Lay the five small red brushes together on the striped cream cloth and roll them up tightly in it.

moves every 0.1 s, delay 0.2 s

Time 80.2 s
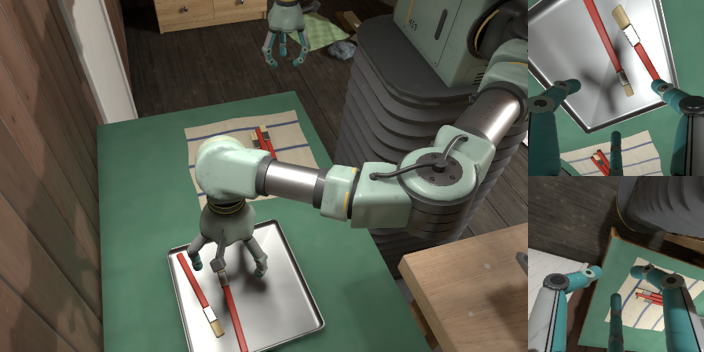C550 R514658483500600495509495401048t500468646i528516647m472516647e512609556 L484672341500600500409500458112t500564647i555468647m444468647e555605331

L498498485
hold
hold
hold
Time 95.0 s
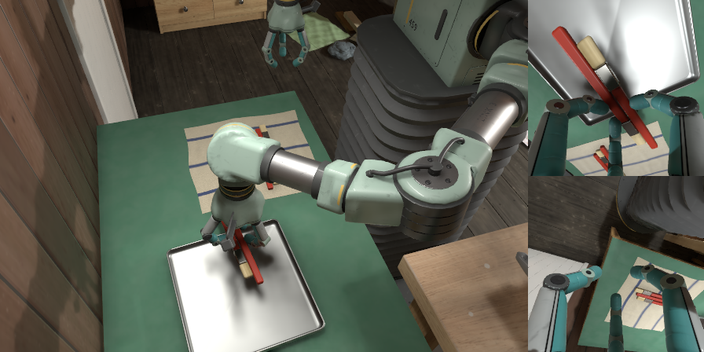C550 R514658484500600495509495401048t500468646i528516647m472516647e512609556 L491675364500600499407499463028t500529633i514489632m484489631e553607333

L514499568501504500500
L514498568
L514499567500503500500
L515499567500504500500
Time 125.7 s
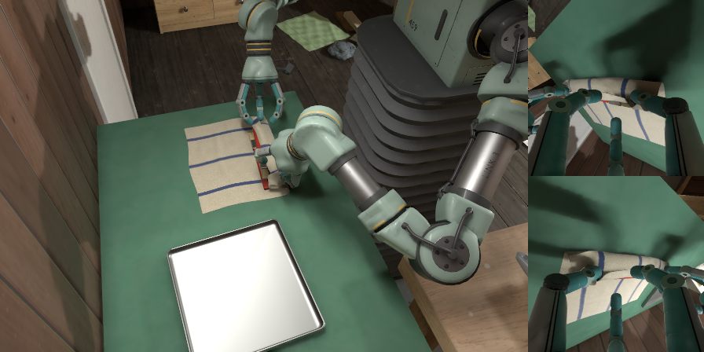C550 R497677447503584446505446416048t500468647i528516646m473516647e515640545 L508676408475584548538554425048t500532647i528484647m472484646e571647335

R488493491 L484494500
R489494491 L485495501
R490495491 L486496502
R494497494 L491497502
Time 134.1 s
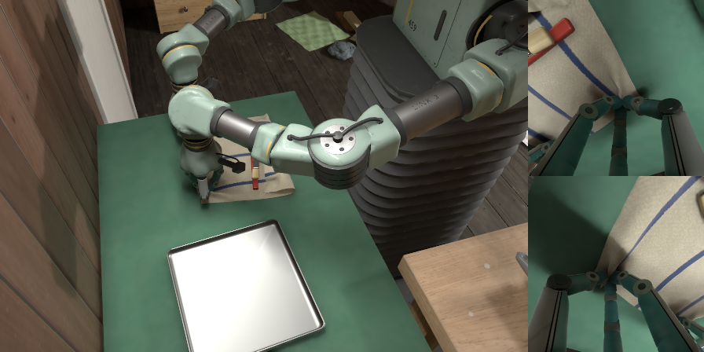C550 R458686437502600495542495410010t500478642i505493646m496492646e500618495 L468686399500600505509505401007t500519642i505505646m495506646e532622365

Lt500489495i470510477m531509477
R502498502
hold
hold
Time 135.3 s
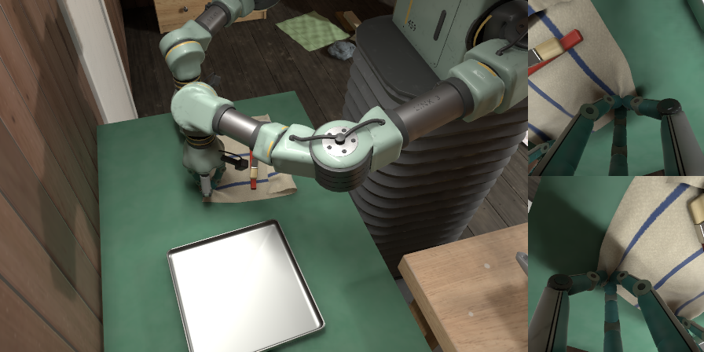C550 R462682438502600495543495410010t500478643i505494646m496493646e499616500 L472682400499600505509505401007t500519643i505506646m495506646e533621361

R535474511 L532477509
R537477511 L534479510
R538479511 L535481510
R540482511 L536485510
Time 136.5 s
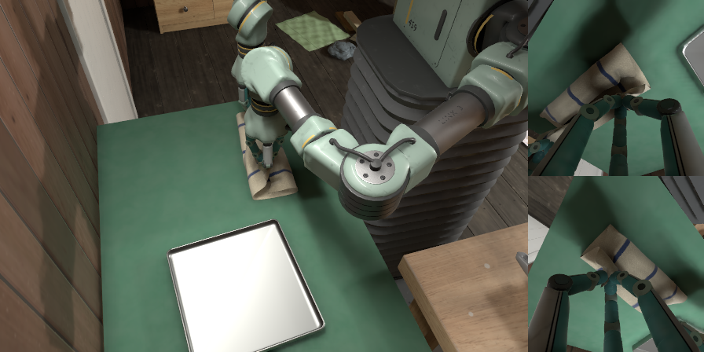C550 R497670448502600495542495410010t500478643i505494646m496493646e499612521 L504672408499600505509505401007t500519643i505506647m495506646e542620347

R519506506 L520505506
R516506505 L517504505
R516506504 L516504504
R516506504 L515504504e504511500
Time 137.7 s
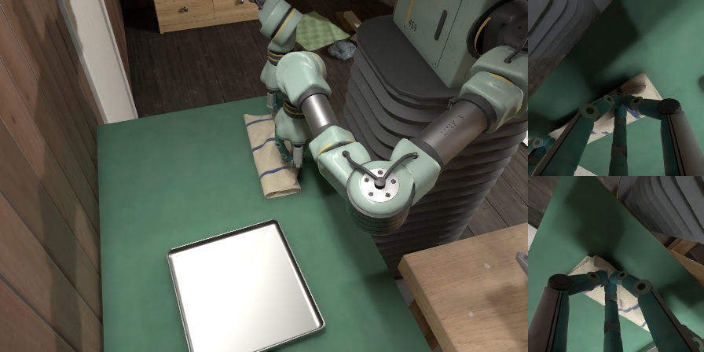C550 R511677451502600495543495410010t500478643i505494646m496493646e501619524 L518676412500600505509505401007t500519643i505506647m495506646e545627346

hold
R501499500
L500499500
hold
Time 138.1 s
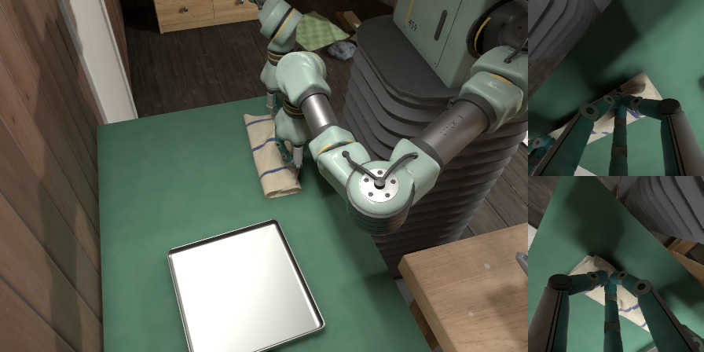C550 R511677451502600495543495410010t500478643i505494646m496493646e501619524 L518676412500600505509505401007t500519643i505506647m495506646e545627346

hold
hold
hold
hold
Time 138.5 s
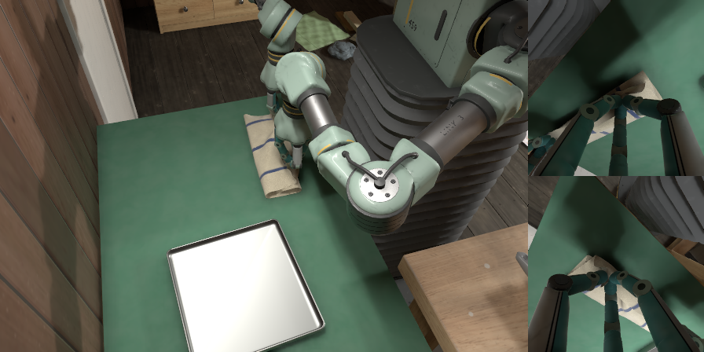C550 R511677451502600495542495410010t500478643i505494646m496493646e501619524 L517677412500600505509505401007t500519643i505506647m495506646e545627346

hold
hold
hold
hold
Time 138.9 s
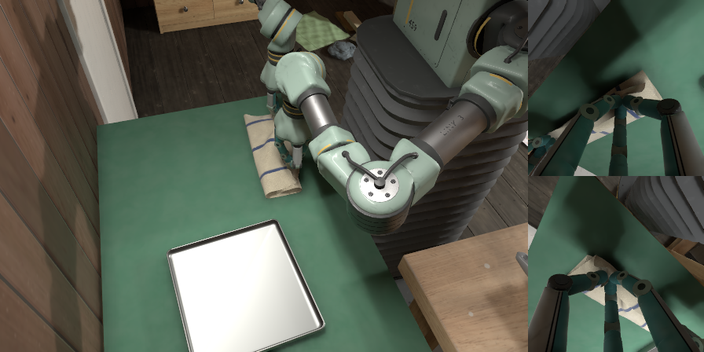C550 R511677451502600495543495410010t500478643i505494646m496493646e501619524 L517677412500600505509505401007t500519643i505506647m495506646e545627346

hold
hold
hold
hold
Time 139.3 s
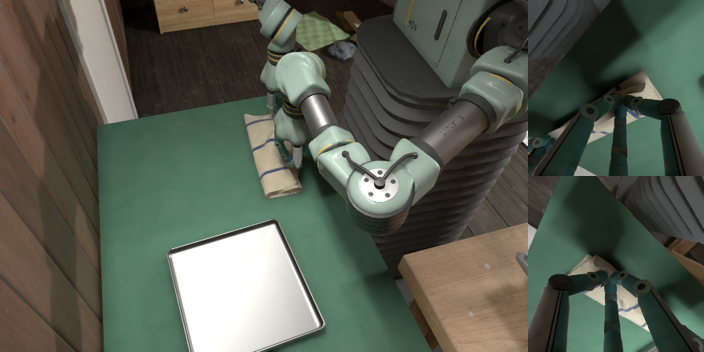C550 R511677451502600495543495410010t500478643i505494646m496493646e501619524 L517677412500600505509505401007t500519643i505506647m495506646e545627346

hold
hold
hold
hold
hold
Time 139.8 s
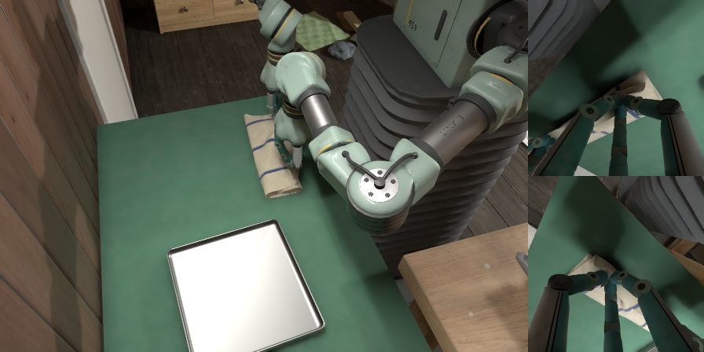C550 R511677451502600495543495410010t500478643i505494646m496493646e501619524 L517677412500600505509505401007t500519643i505506647m495506646e545627346

hold
hold
hold
hold
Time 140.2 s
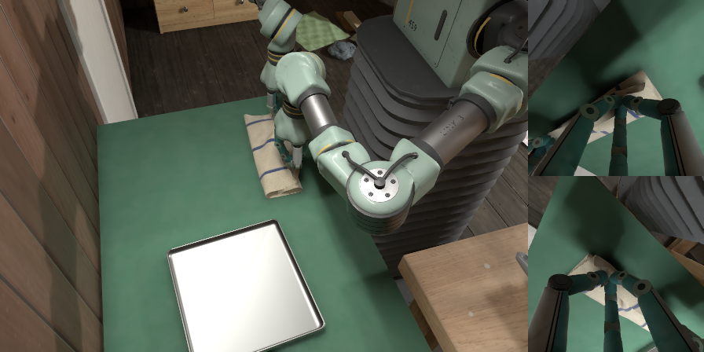C550 R511677451502600495543495410010t500478643i505494646m496493646e501619524 L517677412500600505509505401007t500519643i505506647m495506646e545627346

hold
hold
R494494498 L495495499
R486489496 L488490497
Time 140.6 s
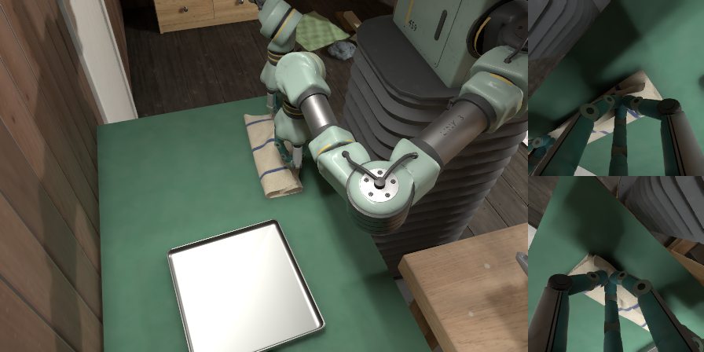C550 R511677451502600495543495410010t500478643i505494646m496493646e501619524 L517677412500600505509505401007t500519643i505506647m495506646e545627346

R477483493 L479485494
R471480492 L473482492
R466479491 L468481490
R463481490 L465482490
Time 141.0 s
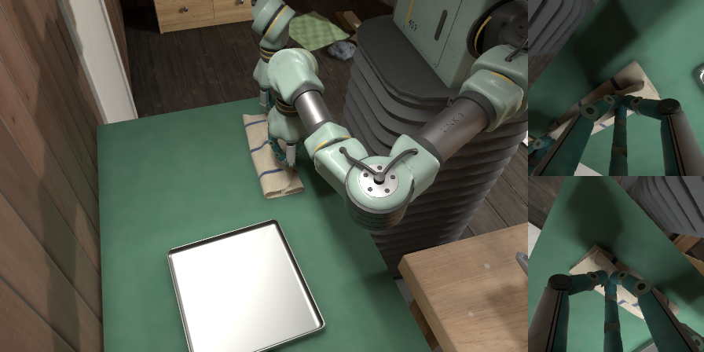C550 R504672449502600495542495410010t500478643i505494646m496493646e500615522 L511673411500600505509505401007t500519643i505506647m495506646e544623346

R460484489 L463485489
R459488488 L461489489
R458496488 L461497489
R458504489 L461505489
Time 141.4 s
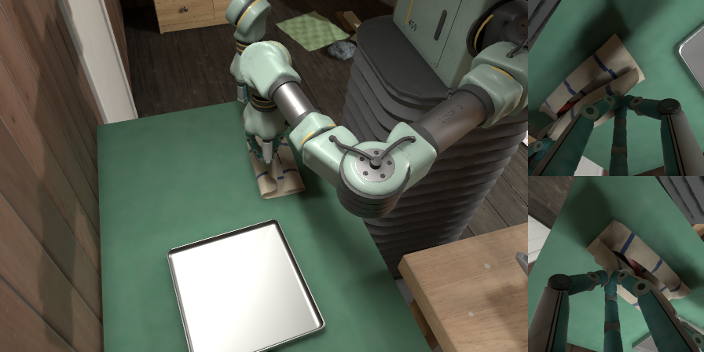C550 R490667446503600495543495410010t500478643i505494646m496493646e498609518 L498668407500600505509505401007t500519643i505506647m495506646e540617348

R459511489 L463512489
R461515490 L464515489500500501500
R466518490 L468516491
R470518492 L473517492
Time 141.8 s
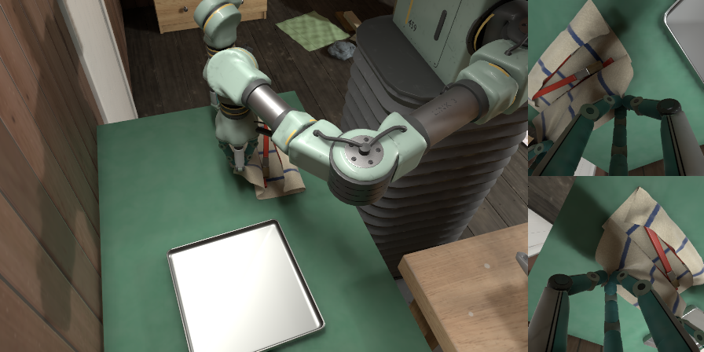C550 R474671441503600495543495410010t500478643i505494646m495493646e498609511 L483672403500600505509505401007t500519643i505506647m495506646e537617353

R475519493 L478518494
R478520494 L480519494
R480521495 L482519495
R481520495 L483517495
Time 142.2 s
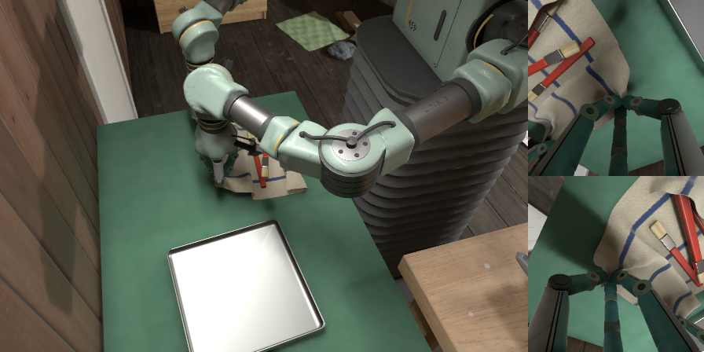C550 R466677439503600495543495410010t500478643i505494646m495493646e498612503 L475678401500600505509505401007t500519643i505506647m495506646e534619358

R484516496 L486514496
R489513497 L490511497
R492509498 L493509498
R494507499 L494507498
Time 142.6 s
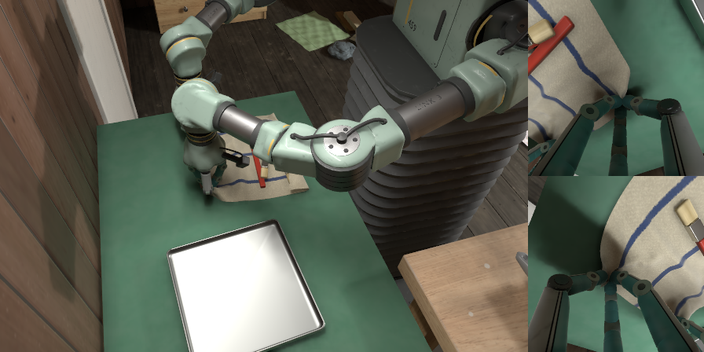C550 R459684437503600495543495410010t500478643i505494646m495493646e499616497 L469684399500600505509505401007t500519643i505506647m495506646e532621363

R496504499 L496504499
hold
hold
hold
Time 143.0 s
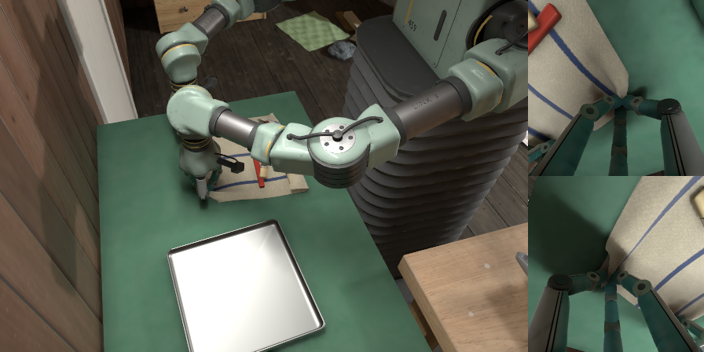C550 R457686437502600495542495410010t500478643i505494646m495493646e500617494 L467686398500600505509505401007t500519643i505506647m495506646e532622365

R502499501 L502499500
hold
hold
hold
hold
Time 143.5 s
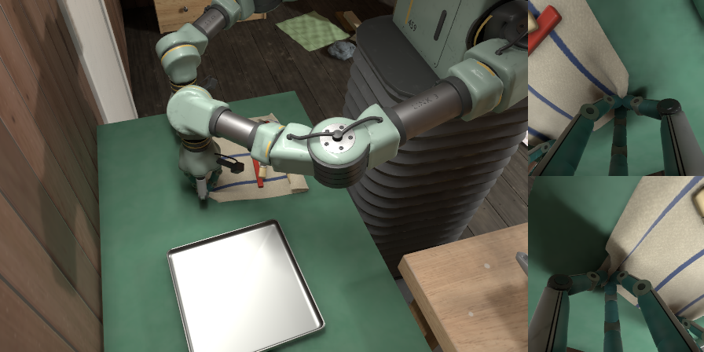C550 R457686437502600495543495410010t500478643i505494646m495493646e500617495 L468686398499600505509505401007t500519643i505505647m495506646e532622365

hold
hold
hold
hold
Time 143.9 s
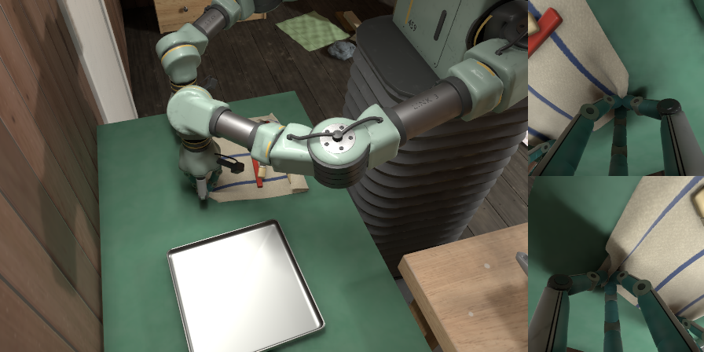C550 R457686437502600495543495410010t500478643i505494646m495493646e500617495 L468686398499600505509505401007t500519643i505505647m495506646e532622365

hold
hold
R501499501t500508497i473492479m527492480 Lt500490496i473509479m527508479
R501498502t500502500i489501491m510502492 L501498499t500498499i489499491m510499491
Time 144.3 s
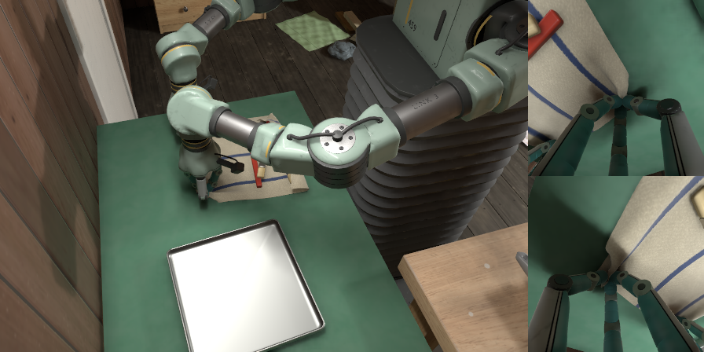C550 R457686437502600495543495410010t500478643i505494646m495493646e500617495 L468686398499600505509505401007t500519643i505505647m495506646e532622365

R500498503t500494503i512515499m487515500 L502498498t500508503i512486499m487485499
R500498505t500490504i521520501m479520501 L502498496t500513504i521481500m479481500
R500497506t500490504i523517502m477520502 L503497496t500514504i524482502m476482502
R500496506i516512502m484513502 L503496495t500507502i516488502m484489502
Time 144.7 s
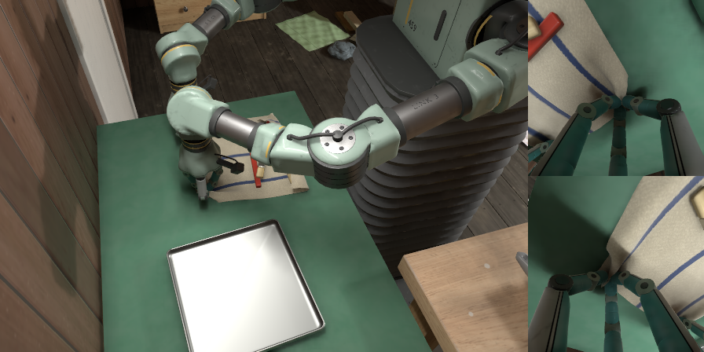C550 R457686437502600495543495410011t500476644i508501644m492500645e500617495 L468686398500600505509505401010t500522644i508499645m492499644e532622364

R500494506t500498500i507506500m493506500 L503494496
R500491505 L503491496m499498500
R501484506 L503484495m500499500
R501476507 L504476495
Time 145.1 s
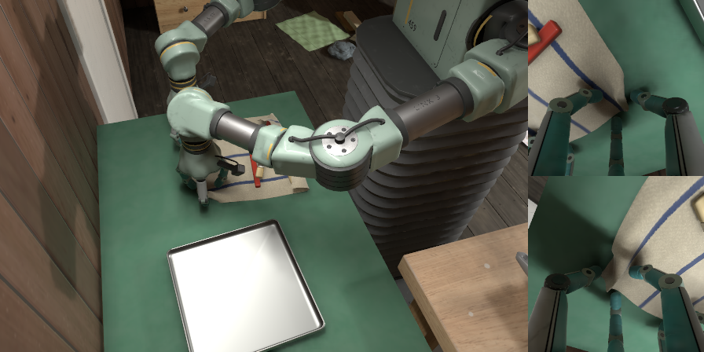C550 R456685439502600495542495410047t500468647i527516647m473516647e499616497 L468685396499600505509505401048t500532647i528484647m472485647e533621363

R506471509498502500500 L509472495502498500500
R512472512496504499500 L517472496504495501500
R526478516493509498500 L531478498507491502500
R537484519490513497500 L543483500510487503500
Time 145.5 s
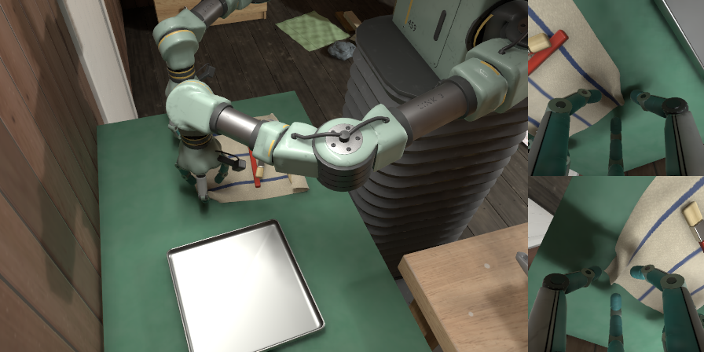C550 R457678441502600494541494409048t500468646i528516646m473516646e498612503 L470678394499600506510506401048t500532647i528484647m473484647e534617358

R546488522488516496500 L552488501512484503500
R549488523487517496500 L555489502514482504500
R551490524486517496500 L556491502514483504500
R551492525485516496500 L557492502515485504500e551531467
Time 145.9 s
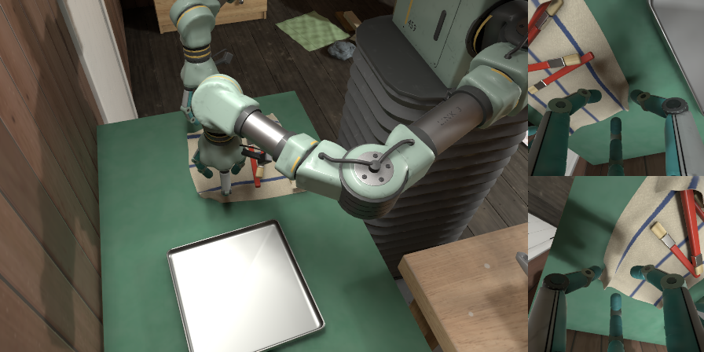C550 R469672447503598482527482405048t500468646i528516646m473516646e500616524 L484672394494598517525518405048t500532647i528484647m473484647e547623342

R552497526485513496500 L558496502515488504500
R553501527484509496500 L560501503515491505500
R553506528484505497500 L560506503515495506500
R551508528484502497500 L558509503515498506500
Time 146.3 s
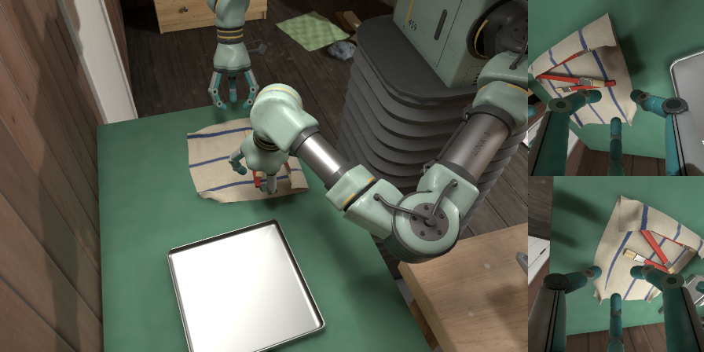C550 R489670456502593463508463408048t500468646i528516646m473516646e509625545 L505670395483593534540538417048t500532647i528484647m473484647e566633330

R542508524487500498500 L548508502512499506500
R531506517490500499500 L536506501509500504500
R518503509494500499500 L520503501
R508501504 L508501500503500501500
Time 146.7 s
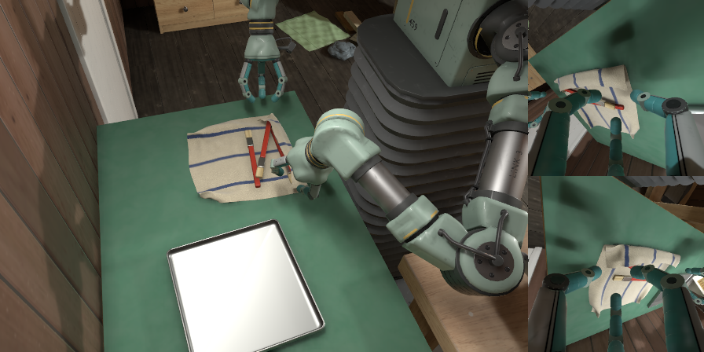C550 R503672464503586449505449414048t500468646i528516646m473516646e522632561 L521673396476586546539552424048t500532647i528484647m473484647e588640323

hold
L501499500
hold
R501499500 L501499501
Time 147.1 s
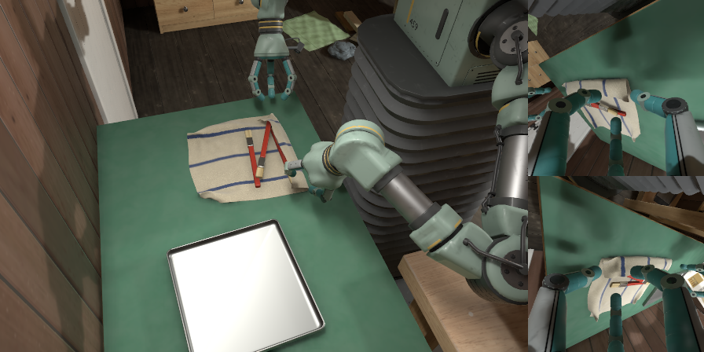C550 R506673465503584446505446416048t500468646i528516646m473516646e525633563 L524673396475584549538555426048t500532647i528484647m473484647e591641323

R496499494 L494500502
R490500486 L485500504
R482501476 L474501506
R478502470 L467502508
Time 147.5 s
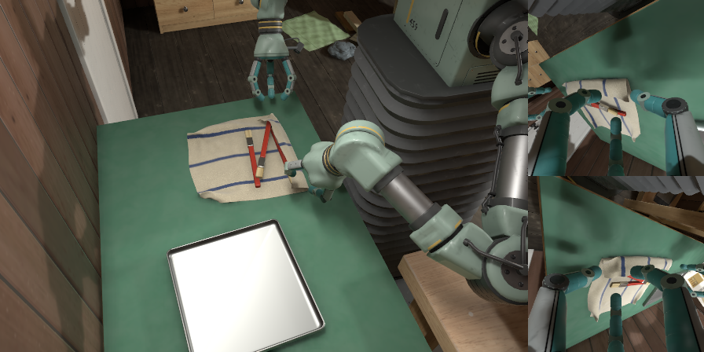C550 R505673464503584446505446416048t500468646i528516646m473516646e523633562 L524673397475584549538555426048t500532647i528484647m473484647e589641323

R475502467 L467504509
R477502467 L472505508
R483506474 L480509506
R490511483 L489513505
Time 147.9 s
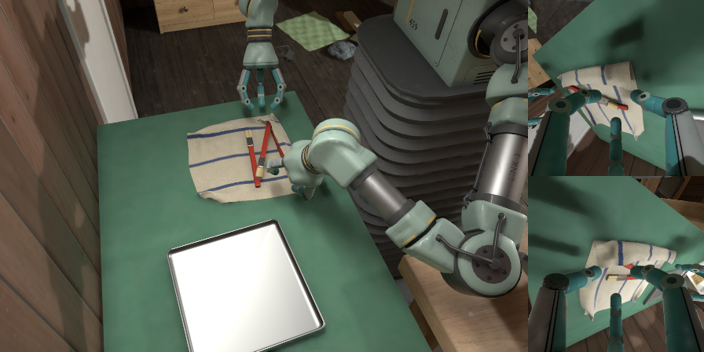C550 R496675452504584446505446416048t500468646i528516646m473516646e516636550 L511675400475584549538555426048t500532647i528484647m473484647e579644328

R497517491 L497515504
R502519496 L503514504
R508513500 L508510503
R512506502 L510505504
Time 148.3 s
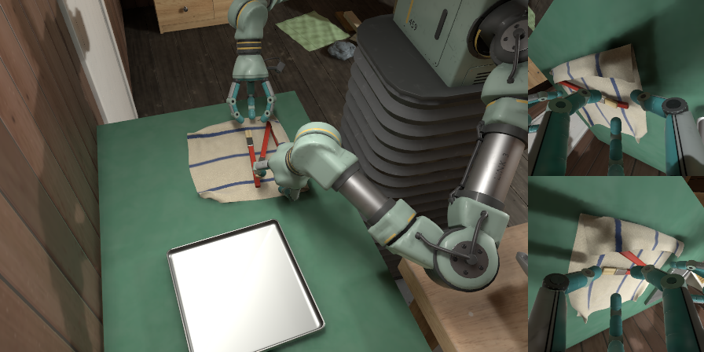C550 R493679448504584446505446416048t500468646i528516646m473516646e515639545 L508680401475584549538555426048t500532647i528484647m473484647e578646331

R514498504 L513500504
R515493505 L515497504
R514489506 L516494504
R514487506 L516493505
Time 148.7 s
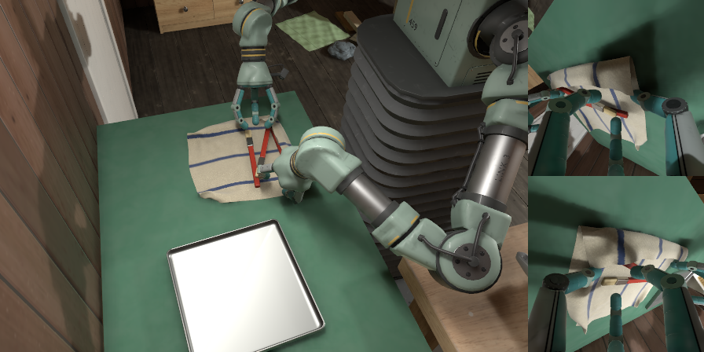C550 R497681448503584446505446416048t500468646i528516646m473516646e517640547 L512682402475584549538555426048t500532647i528484647m473484647e581647330

R515488506 L516492506
R517490506 L516492507
R519492506 L516492508
R521494505 L517493510
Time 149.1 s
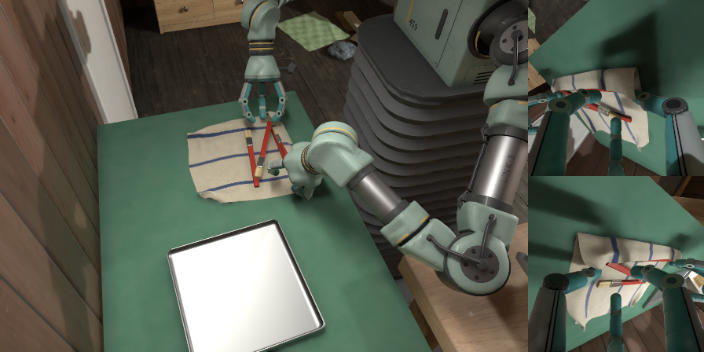C550 R501678450503584446505446416048t500468646i528516646m473516646e518639550 L517680404475584549538555426048t500532647i528484647m473484647e583647329

R522496504 L517495511
R522499504 L517497512
R523502503 L516499513
R522504503 L516500514
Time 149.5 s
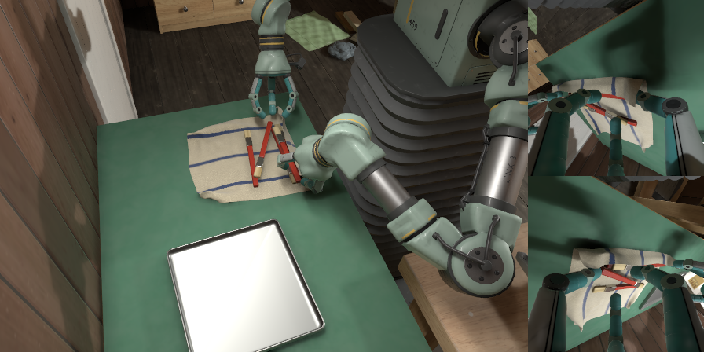C550 R509676452503584446505446416048t500468646i528516646m473516646e519639552 L523678407475584549538555426048t500532647i528484647m473484647e584648329

R522504502 L516501514
R521505502 L516502513
R521505502 L515503512
R520506502 L515504511
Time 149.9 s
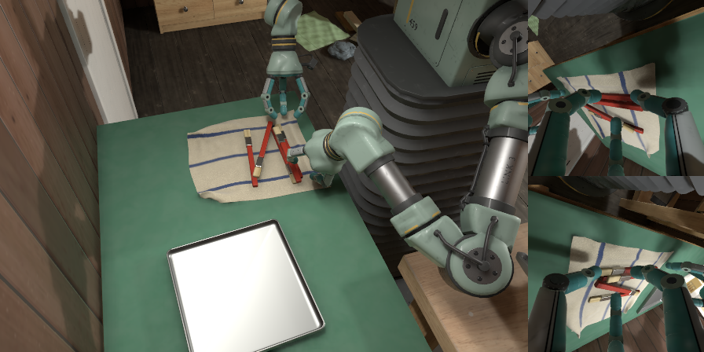C550 R517678452503584446505446416048t500468646i528516646m473516646e521641553 L529678412475584549538555426048t500532647i528484647m473484647e584650330

R518506502 L514505510e501504502
R516505502 L513505509
R511503501e501501502 L509503506
hold
